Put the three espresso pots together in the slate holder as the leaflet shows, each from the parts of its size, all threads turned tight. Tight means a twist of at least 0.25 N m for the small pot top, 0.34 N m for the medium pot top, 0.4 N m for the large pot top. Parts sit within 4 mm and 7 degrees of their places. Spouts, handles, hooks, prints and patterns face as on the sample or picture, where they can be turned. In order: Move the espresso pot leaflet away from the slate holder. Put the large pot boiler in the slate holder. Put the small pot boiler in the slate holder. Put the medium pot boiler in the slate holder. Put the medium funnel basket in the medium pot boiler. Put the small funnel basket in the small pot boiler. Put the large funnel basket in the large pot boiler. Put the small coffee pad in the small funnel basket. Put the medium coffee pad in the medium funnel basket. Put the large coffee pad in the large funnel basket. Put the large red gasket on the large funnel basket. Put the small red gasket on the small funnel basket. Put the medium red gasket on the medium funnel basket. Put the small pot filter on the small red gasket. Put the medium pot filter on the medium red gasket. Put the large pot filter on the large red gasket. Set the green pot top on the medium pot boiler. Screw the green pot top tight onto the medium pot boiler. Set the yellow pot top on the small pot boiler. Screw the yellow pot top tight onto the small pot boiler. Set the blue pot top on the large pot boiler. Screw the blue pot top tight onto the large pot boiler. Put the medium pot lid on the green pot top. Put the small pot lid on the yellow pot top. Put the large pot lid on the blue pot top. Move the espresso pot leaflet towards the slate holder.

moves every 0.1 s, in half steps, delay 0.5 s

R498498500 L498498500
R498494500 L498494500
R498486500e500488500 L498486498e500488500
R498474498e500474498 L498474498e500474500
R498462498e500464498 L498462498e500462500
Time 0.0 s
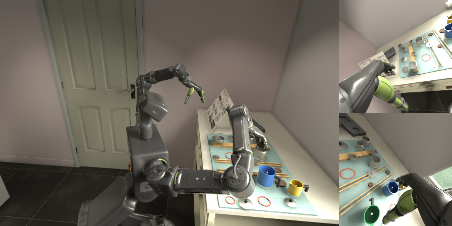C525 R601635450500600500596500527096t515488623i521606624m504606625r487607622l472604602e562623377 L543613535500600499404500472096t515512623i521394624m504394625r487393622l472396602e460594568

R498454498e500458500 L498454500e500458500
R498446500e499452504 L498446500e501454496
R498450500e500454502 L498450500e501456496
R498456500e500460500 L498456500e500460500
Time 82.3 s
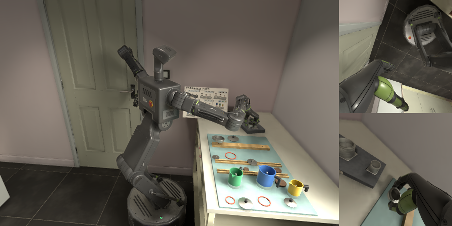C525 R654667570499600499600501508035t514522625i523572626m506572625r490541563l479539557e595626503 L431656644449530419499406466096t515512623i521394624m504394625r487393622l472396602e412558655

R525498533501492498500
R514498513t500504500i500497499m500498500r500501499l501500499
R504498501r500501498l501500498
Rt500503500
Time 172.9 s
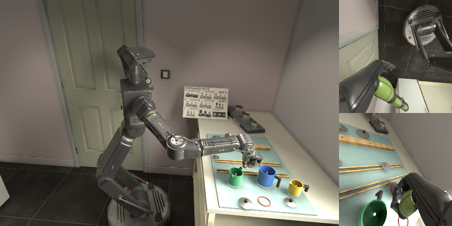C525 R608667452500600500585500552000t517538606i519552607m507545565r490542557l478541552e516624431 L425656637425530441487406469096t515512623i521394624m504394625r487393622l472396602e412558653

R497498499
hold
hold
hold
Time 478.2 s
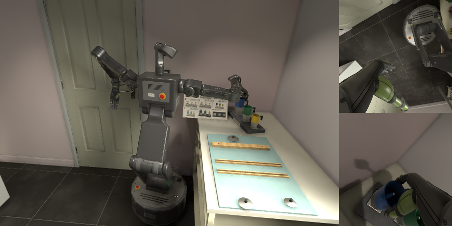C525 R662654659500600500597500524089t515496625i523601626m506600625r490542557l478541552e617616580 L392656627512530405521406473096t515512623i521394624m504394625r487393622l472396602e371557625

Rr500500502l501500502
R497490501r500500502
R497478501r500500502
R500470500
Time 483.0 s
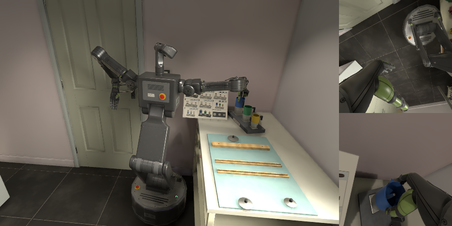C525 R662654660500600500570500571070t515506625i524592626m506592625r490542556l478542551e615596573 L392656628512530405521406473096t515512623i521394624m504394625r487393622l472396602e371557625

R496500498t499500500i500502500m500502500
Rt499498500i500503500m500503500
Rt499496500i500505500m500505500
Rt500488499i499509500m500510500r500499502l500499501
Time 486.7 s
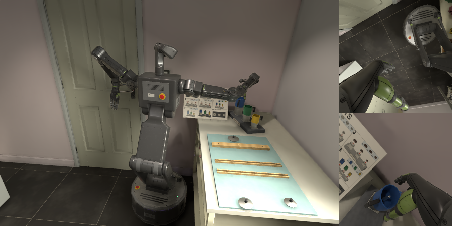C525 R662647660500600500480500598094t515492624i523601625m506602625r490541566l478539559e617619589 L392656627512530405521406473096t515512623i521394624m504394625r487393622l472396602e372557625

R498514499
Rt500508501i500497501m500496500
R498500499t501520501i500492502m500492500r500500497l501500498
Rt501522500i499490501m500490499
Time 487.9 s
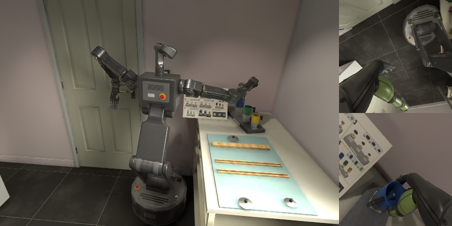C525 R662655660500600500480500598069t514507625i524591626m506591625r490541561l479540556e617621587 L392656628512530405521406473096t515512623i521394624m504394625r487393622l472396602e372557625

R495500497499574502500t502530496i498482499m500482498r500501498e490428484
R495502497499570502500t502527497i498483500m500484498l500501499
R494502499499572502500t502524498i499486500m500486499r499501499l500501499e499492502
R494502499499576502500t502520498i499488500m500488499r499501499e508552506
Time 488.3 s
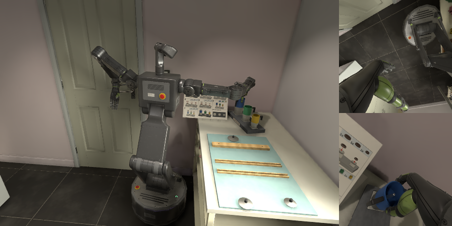C525 R662655660500600500522500597069t515507625i525591626m506591625r490541558l479540553e616605574 L392656628512530405521406473096t515512623i521394624m504394625r487393622l472396602e371557625

R496502498500578500500t501518499
R498500499500568500500t501517499m500488499
R496500498497552501500t500512500i499492501m500492500
R496500498497530501500t500504500i500498500m500498500
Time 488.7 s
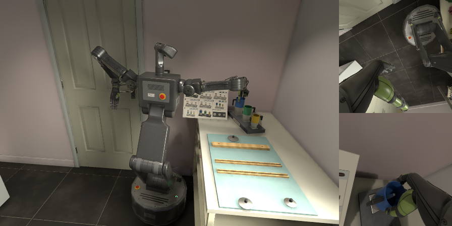C525 R662655660500600500570500572070t515507625i524592626m506591625r490542556l478542551e615595573 L392656628512530405521406473096t515512623i521394624m504394625r487393622l472396602e372557625

Rt499500500i500502500m500502500
Rt500498500i500504500m500504500
Rt500494500i499505500m500505500r500500501
Rt500488499i499508500m500510500r500499502l500500503
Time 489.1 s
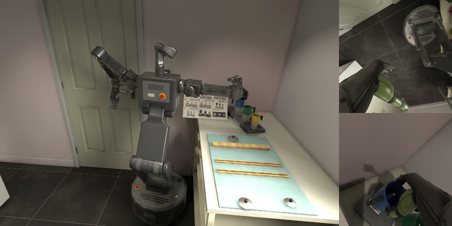C525 R662655660500600500595499530071t516505625i524592625m506591625r490543556l478542551e617614578 L392656628512530405521406473096t515512623i521394624m504394625r487393622l472396602e371557625

Ri500505500m500507500r500498506l501498505
Rt499494500m500503500r500499504l501498506
Rr500499506l500499503
Rr500499505l500500502
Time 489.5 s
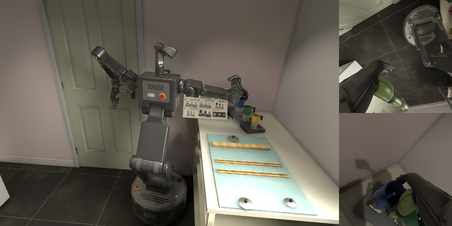C525 R661655659500600500597500526079t516502625i524596625m506595625r490543556l478542551e617617580 L392656628512530405521406473096t515512623i521394624m504394625r487393622l472396602e371557625

Rr500499503l500500502
R498494499r500500502
R500490500
R500482500
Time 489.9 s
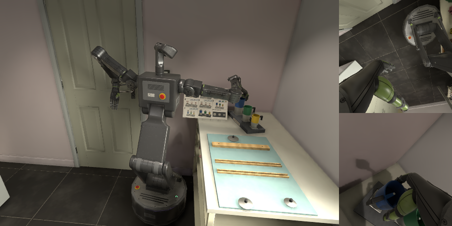C525 R662655660500600500597500526094t515492624i524601625m506602625r490541562l478540557e617617580 L392656628512530405521406473096t515512623i521394624m504394625r487393622l472396602e371557625

R497472501l501499501
R497466501
R498468499500496500500
R501480498500478500500
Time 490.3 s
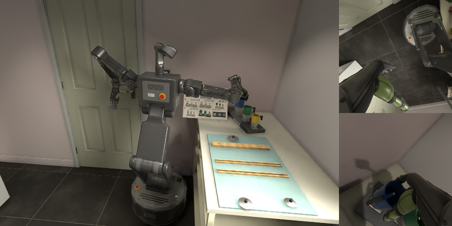C525 R662654659500600500597500526094t515492624i524601625m506602625r490540566l478540559e617617580 L392656628512530405521406473096t515512623i521394624m504394625r487393622l472396602e371557625

R500492500500456500500
R497498501500436500500e493394455
R497496501502422501500
R501494498503420499500
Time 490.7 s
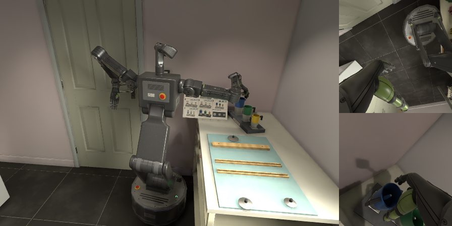C525 R661648660500600500596500527094t515492624i524601625m506602625r490540566l479539559e617616581 L392656628512530405521406473096t515512623i521394624m504394625r487393622l472396602e371557625

R502496501503422499500
R502498501502424501500
R504498502500420500500
R504498502501420498500
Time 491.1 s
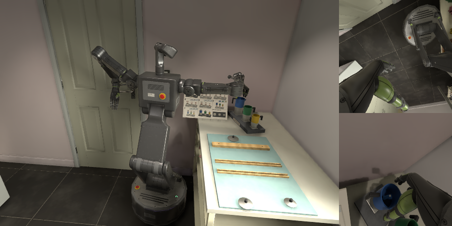C525 R662648659500600499575501566094t515492624i524601625m506602625r490540566l479539559e616599573 L392656627512530405520406473096t515512623i521394624m504394625r487393622l472396602e371557626

R500500500501430498500
R497500501499446497500
R497498501499470497500
hold
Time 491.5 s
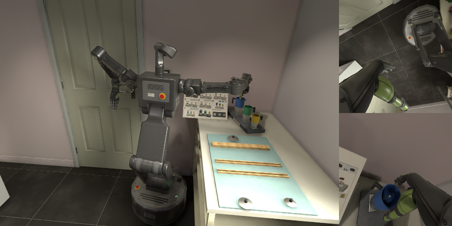C525 R662647659500600500525500597094t515492624i524601625m506602625r490540566l479539559e616605574 L392656627512530405520406473096t515512623i521394624m504394625r487393622l472396602e371557626

hold
hold
R498498499
hold
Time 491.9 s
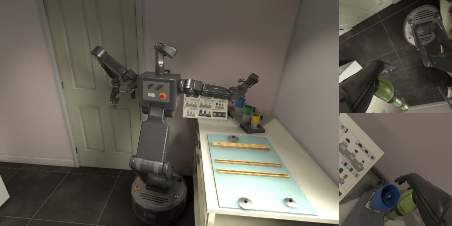C525 R662647660500600501485499599094t515492624i524601625m506602625r490540566l479539559e617617586 L393656628512530405521406473096t515512623i521394624m504394625r487393622l472396602e371557626

R497502501
R498512499
R498520499
R500526500
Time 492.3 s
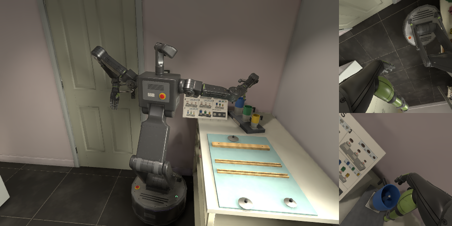C525 R662647660500600500485500599094t515492624i524601625m506602625r490540566l479539559e617617586 L392656627512530405521406473096t515512623i521394624m504394625r487393622l472396602e371557626

R500526500t500512500i500488500m500488500
R497520501
R497510501t500506500i500496500m500499500
Rt500505501i499500501m500499500r500500499l500500499
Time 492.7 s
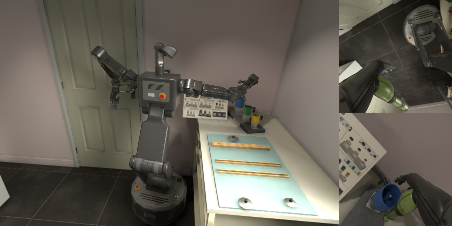C525 R662650660500600500485500599094t515492624i524601625m506602625r490540566l479539559e617617585 L392656628512530405521406473096t515512623i521394624m504394625r487393622l472396602e371557626

Rt501518502i499493502m500492500r500500497l500500497
Rt502537496i499480500m500479498l501500497
Rt502541492i499477499m500478497r500500497
Rm500478497r500500497l501501498
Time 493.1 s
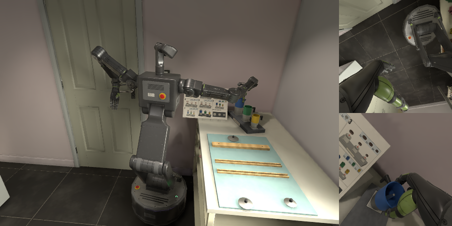C525 R662655660500600500485500599075t515503625i524593625m506593625r490540566l479539559e617619585 L392656628512530405521406473096t515512623i521394624m504394625r487393622l472396602e371557626

R498498499500510500500l501501498
R499498497500526500500r500500497l500500498
R499496497500548500500t503540492l500500498
R496498498499568502500t503538493m499479497r500501497l500500498e496404443
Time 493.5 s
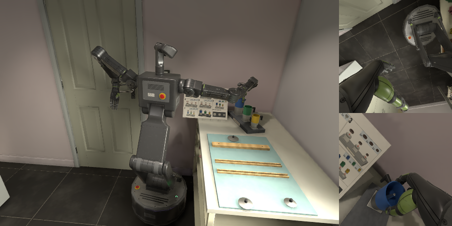C525 R662655660500600500485500599070t515507626i524592626m506592625r490540563l479539557e617619585 L392656628512530405521406473096t515512623i521394624m504394625r487393622l472396602e371557626

R496498498499576502500t502537494i497480499m499480497l500501498e489400457
R495498497500576500500t502535494i498481499m500481497r500501498l500501498
R496500498500574500500t502533495i498482500m500482498r500501498
R496500498499572502500t502532496i498483500m500483498l500501499e498482504
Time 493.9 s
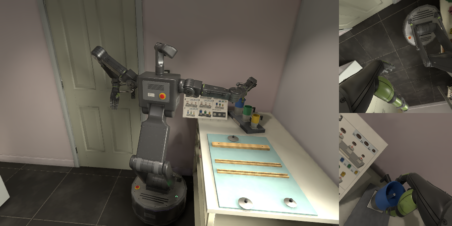C525 R662655660500600500505500600070t515507625i525592626m507592625r490540560l479540554e617612578 L392656628512530405521406473096t515512623i521394624m504394625r487393622l472396602e371557626

R496500500499572502500t502530496i498484500m500484498r500501499
R496500498499570502500t502529496r499502499
R497500496500566500500i499484500e510616520
R500498496500562500500t502526497i499485500m500485498
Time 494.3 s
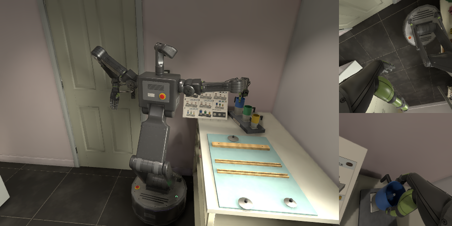C525 R662655660501600500557500582070t515507625i524592626m506592625r490541557l478541551e615595572 L392656628512530405521406473096t515512623i521394624m504394625r487393622l472396602e371557625

R499498497499554502500t501524498i498486500m500486499
R498498499497544501500t500518499i499491500m500490499
R496498498497526501500t500507500i500497500m500497500
Rt500499500i500502500m500501500
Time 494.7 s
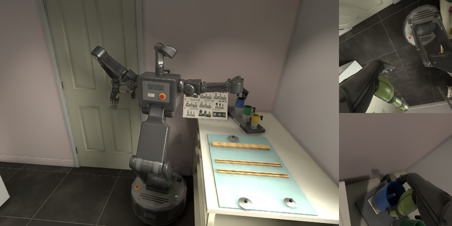C525 R662655660501600500590499543070t516507625i524592626m506592625r490543556l478542551e617607575 L392656628512530405521406473096t515512623i521394624m504394625r487393622l472396602e372557625

R498498499500502500500t500497500i500503500m500503500
Rt500496500i500505500m500505500
R498496499t499488499i499507500m500510500r500498504l500498504
Rt499490499m500507500r500499503l500499503
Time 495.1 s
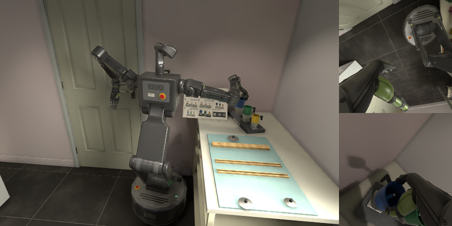C525 R662655660500600500599500513071t516505625i524592625m506592625r490543556l478542551e616623584 L392656628512530405521406473096t515512623i521394624m504394625r487393622l472396602e372557625

Rr500498507l501498505
Rr500500504l501500503
Rr500500504l500500503
R498498499r500500502l500500502
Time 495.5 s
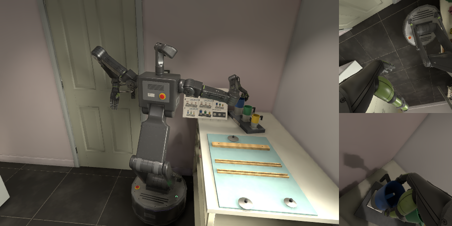C525 R662655660500600500599500512084t516499625i524598625m506598625r490542557l478541552e616624584 L392656628512530405521406473096t515512623i521394624m504394625r487393622l472396602e372557625

Rr500500502
R498494499r500500502l501500501
R500482500l501500501
R500472500r500499501
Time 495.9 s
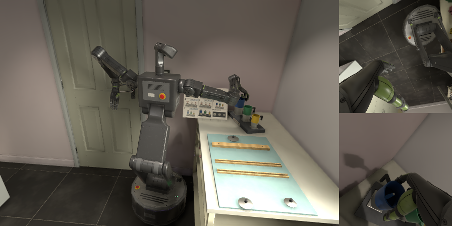C525 R662655660500600500599500512094t515492624i524601625m507602625r490541563l478540557e616624584 L392656628512530405521406473096t515512623i521394624m504394625r487393622l472396602e372557625

R498468499
R497466501500496500500l500499501
R498478499500480500500
R501490498500462500500
R498498499500442500500e502404435
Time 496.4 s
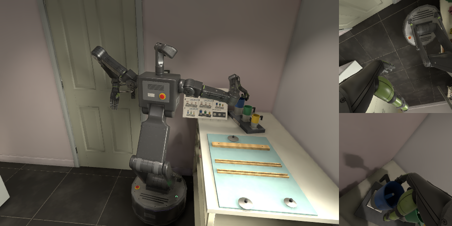C525 R662653660500600500599500512094t515492624i524601625m507602625r490541565l479540559e616623585 L392656628512530405521406473096t515512623i521394624m504394625r487393622l472396602e372557625

R497498501500428500500e497366437
R496494500502424501500
R501494498502424501500
R504496500503422499500
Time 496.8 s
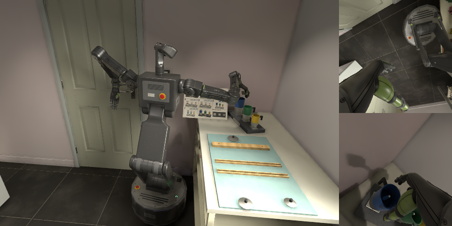C525 R662648660500600500598500522094t515492624i524601625m507602625r490540566l478539560e617619582 L392656628512530405521406473096t515512623i521394624m504394625r487393622l472396602e372557625

R504498502503422499500
R504498502501424498500
R504498502501418498500
R503498499501414498500
